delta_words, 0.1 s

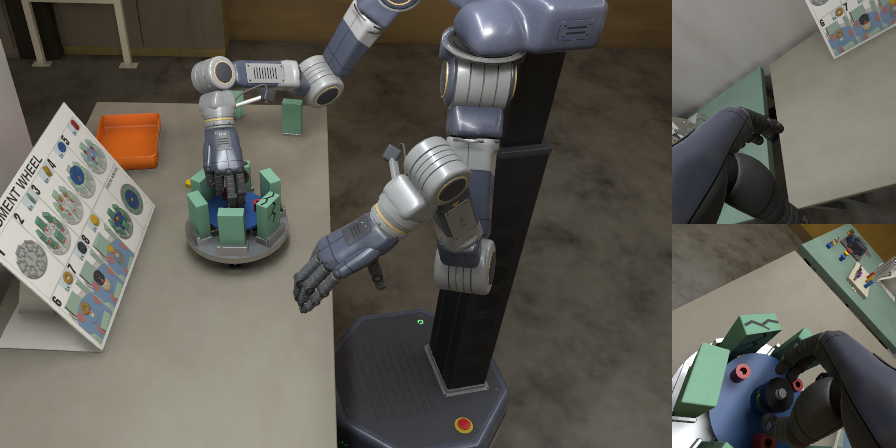R -176 856 1107, 1 100 1, 22 1 -97, 44, tips 15 17 125, 24 77 126, 6 76 125, -10 40 63, -22 40 58. L 33 713 704, 0 100 0, 98 0 22, 96, tips 15 12 123, 21 -106 124, 4 -106 125, -13 -107 122, -28 -104 102. Base. Camera 987, 2 64 77, 100 -4 0

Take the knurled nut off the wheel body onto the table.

R near 1 cw 24 open 1t500499500i500500500m500500500r500500501l500500501 L right 0 B500500500
